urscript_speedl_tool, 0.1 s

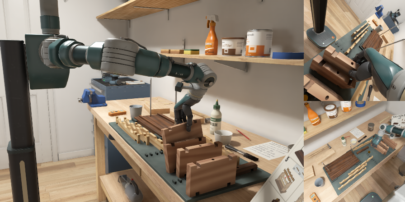R 130 301 935, 11 99 -8, -58 13 81, 16, tips 15 27 125, 24 58 126, 4 58 125, -12 57 122, -27 57 109. Base. Camera 448, 0 21 98, 100 -1 0

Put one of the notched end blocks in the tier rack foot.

speedl(in_tool([-0.001, -0.018, -0.005, -0.13, 0.00, 0.01]), a=5)
rq_move(252)
set_thumb([0.000, 0.000, 0.000])
set_index([0.000, 0.000, 0.000])
set_middle([0.000, 0.000, 0.000])
set_ring([0.000, 0.000, 0.000])
set_little([0.000, 0.000, 0.000])
set_base([0.000, 0.000, 0.00])
